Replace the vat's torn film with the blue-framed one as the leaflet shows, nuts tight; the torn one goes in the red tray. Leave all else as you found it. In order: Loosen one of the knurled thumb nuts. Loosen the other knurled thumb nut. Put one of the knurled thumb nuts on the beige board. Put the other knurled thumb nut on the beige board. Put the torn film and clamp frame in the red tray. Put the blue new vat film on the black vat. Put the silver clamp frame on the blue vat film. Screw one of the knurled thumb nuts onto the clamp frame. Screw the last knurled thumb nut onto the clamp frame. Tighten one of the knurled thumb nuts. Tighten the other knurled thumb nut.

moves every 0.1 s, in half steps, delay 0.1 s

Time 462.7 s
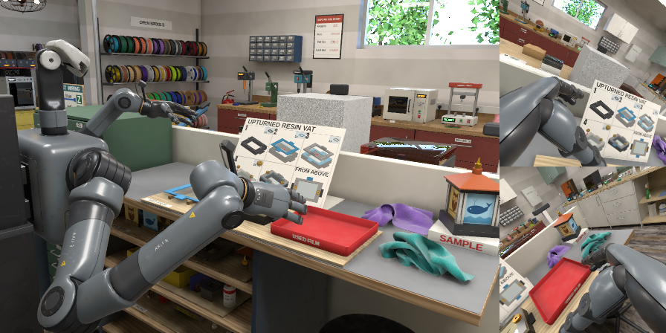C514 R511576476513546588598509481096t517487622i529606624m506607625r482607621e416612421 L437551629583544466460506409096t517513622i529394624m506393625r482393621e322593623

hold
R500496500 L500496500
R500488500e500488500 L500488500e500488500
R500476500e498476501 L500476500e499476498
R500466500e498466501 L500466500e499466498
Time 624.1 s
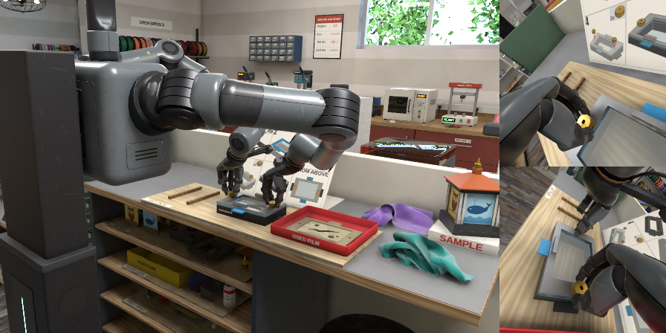C514 R516602552500600500445500583020t517529624i525566625m506565624r486542556e536525452 L483602575500600500550500413020t517471623i525434625m506434625r486457557e432499576

R501500502500462500500t500498500i500502500m500502500 L500500500500464500500t500502500i500498500m500498500
R501500502500432500500t500498500i500502500m500502500 L501500502499434498500t500502500i500497500m500498500
R501500502500406500500t500494500i501505500m500506500r500499502 L501500502499406498500t500506500i501494500m500494500r500500501
R500500504501396502500t500493500i501506500m500506500r500499505 L501502502500396500500t500507500i501493500m500494500r500501505
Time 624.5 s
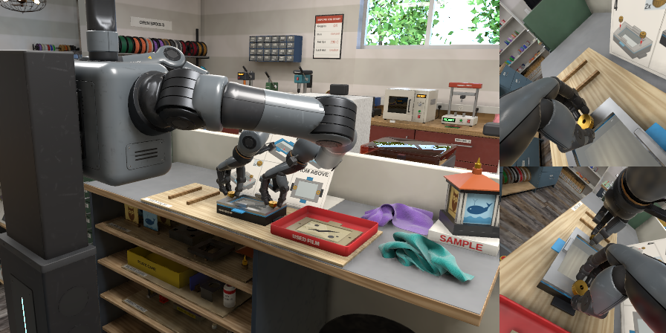C514 R517602552501600500417501555025t517527623i526569625m506568624r486542556e536528457 L483602574501600500580499440025t517473623i526431625m506432625r487458557e433504576

R500500504501392502500t500494500r500499505 L500502504500396500500i500496500m500495500r500501505
R499500503502392499500i500502500r500499506 L499500503499394498500r500501506
R497500502501392497500m500501500r500499505 L497500502499394498500r500501505
R497498502499392498500r500499504 L497500502500394500500t500501501
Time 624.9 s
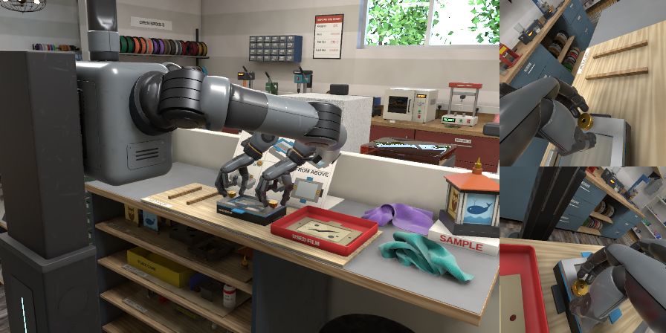C514 R517602553500600501403500478037t517520623i526574625m506573624r487541563e532532477 L483602575501600500599499517036t517479623i526426625m506426625r487460564e433516578

R497498502499392498500 L499500503499394498500r500500502e459520537
R498500501499392498500r500500501 L498502504499394498500t500501500
R498500501499398498500r500500501 L497500502499400498500
R498498501499438498500 L497498499499438498500
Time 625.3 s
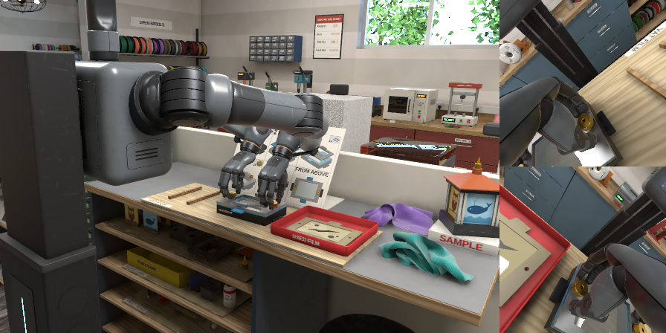C514 R516602553499600500449500414037t517520623i526574625m506574624r487540566e526530494 L483602576500600500556500583038t517480624i526426625m506426625r487460566e424521586

R499498498499478498500 L499498498
hold
hold
L500500500500500500500
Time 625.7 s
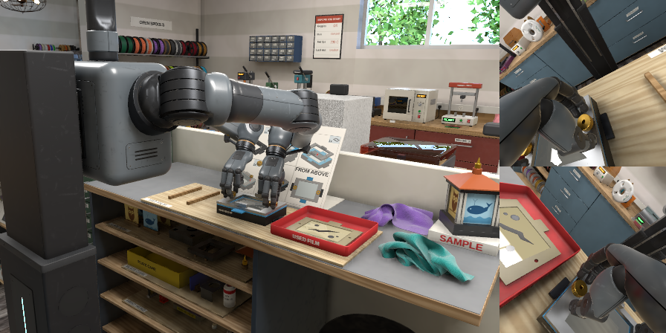C514 R516602553500600500466500406037t517520623i526574625m506574624r487540567e524528498 L483602575500600500541500591038t517481623i526426625m506426625r487460566e418521590

hold
R497498502 L498500501
R497498502
hold
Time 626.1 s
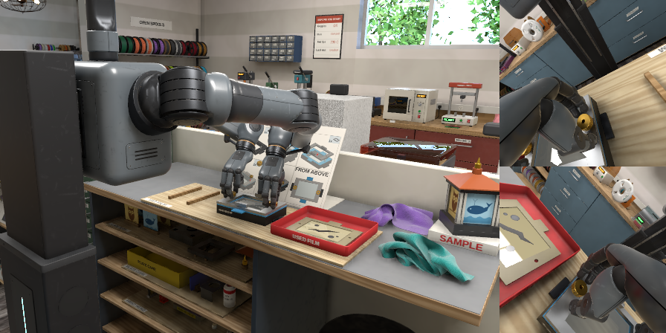C514 R516602553500600500466500406037t517520623i526574625m506574624r487540567e524528498 L483602576500600500540500591038t517481623i526426625m506426625r487460566e418521590

hold
hold
hold
R501500497t500505500i499493499m500495500 L497500499500502500500t500495500i499505500m500506500
